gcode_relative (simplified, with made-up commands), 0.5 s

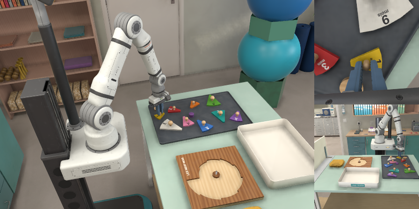R 373 255 35, 0 0 -100, -86 -51 0, 14. Base. Camera 200 -983 1005, 10 80 -59, 98 -18 -6

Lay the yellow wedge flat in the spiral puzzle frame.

G91 G1 X0.8 Y-2.9 Z21.1 A0.0 B0.0 C0.0 S7.1
